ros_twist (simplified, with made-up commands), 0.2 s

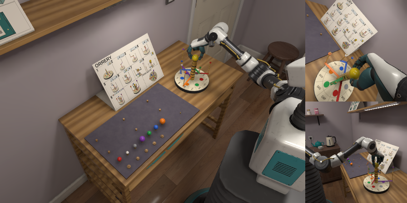R 513 -555 997, 0 0 -100, 99 12 0, 34, tips 14 21 124, 24 70 125, 6 70 125, -10 41 57, -21 41 52. Base. Camera 185 589 1902, 32 -59 -75, -88 -48 0

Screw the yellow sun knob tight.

twist: {linear: {x: 0.000, y: -0.003, z: 0.000}, angular: {x: -0.01, y: 0.01, z: -1.71}}
gripper: {position: 0.018}
thumb: {thumb_x: 0.000, thumb_y: 0.000, thumb_z: 0.000}
index: {index_x: 0.000, index_y: 0.000, index_z: 0.000}
middle: {middle_x: 0.000, middle_y: 0.000, middle_z: 0.000}
ring: {ring_x: 0.000, ring_y: 0.000, ring_z: 0.000}
little: {little_x: 0.000, little_y: 0.000, little_z: 0.000}
cmd_vel: {linear: {x: 0.000, y: 0.000}, angular: {z: 0.00}}
